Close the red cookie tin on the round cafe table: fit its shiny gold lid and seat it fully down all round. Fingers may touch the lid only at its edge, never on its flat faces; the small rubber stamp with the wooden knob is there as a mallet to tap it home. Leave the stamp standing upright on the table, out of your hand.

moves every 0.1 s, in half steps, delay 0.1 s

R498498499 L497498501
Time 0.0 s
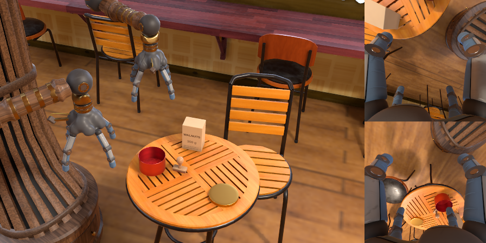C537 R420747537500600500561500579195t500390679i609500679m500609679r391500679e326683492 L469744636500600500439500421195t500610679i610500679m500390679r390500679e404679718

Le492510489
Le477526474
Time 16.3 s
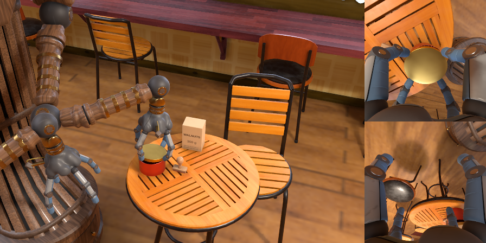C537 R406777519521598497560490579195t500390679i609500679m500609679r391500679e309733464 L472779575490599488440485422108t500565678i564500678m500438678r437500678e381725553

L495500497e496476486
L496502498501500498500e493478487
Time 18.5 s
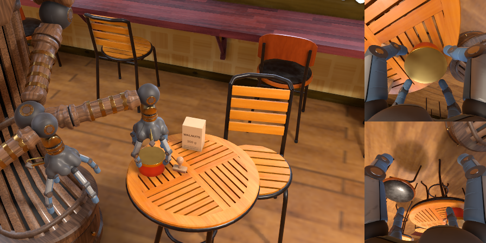C537 R406777519521598497560490579195t500390679i609500679m500609679r391500679e309733464 L471782573500600501439501421123t500572678i571500678m500429678r429500678e369720551

hold
L500482504t500501500i502500500m500497500r498500500
L503466504t500497500i497500500m500503500r503500500e508480489
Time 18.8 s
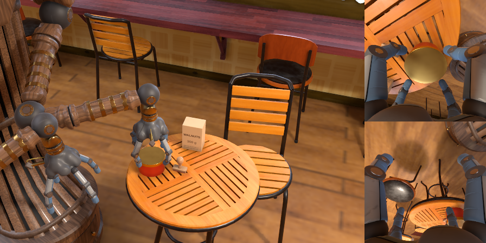C537 R406777519521598497560490579195t500390679i609500679m500609679r391500679e309733464 L471781573500600501439501421123t500572678i571500678m500429678r429500678e369720551

L516460500497504501500t500491500i491500500m500509500r509500500
L536462496499508502500t500488500i488500500m500512500r512500500
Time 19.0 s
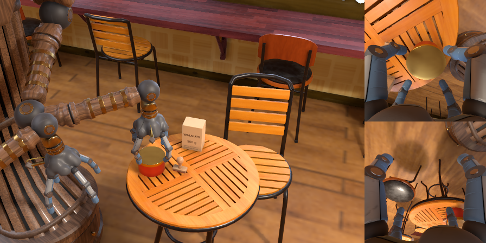C537 R406777519521598497560490579195t500390679i609500679m500609679r391500679e309733464 L472776573500600500438500422118t500569678i569500678m500431678r431500678e371717549

L567476493500514500500t500488500i488500500m500512500r512500500
L592492490498520499500t500489500i488500500m500512500r512500500e591518512
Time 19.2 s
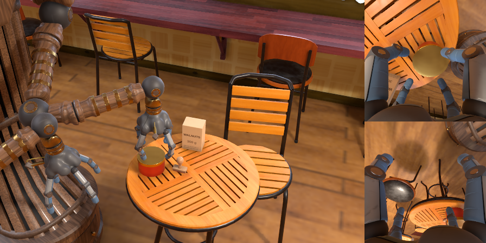C537 R406777519521598497560490579195t500390679i609500679m500609679r391500679e309733464 L477773572500600500435500424105t500562678i563500679m500437678r437500678e374716549

L596502490500524500500t500489500i488500500m500511500r511500500e593526520
L589510491498526499500t500489500i489500500m500511500r511500500e585500511
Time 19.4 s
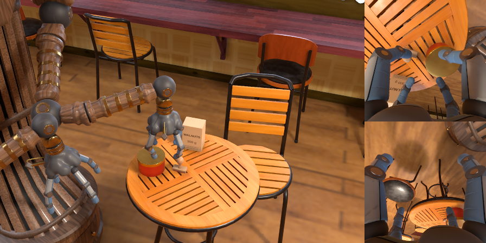C537 R406777519521598497560490579195t500390679i609500679m500609679r391500679e309733464 L487773571500600500429500429092t500556679i556500679m500444678r444500678e384717550

L562518494496522498500t500489500i489500500m500511500r511500500
L533522497498514499500t500489500i489500500m500511500r511500500
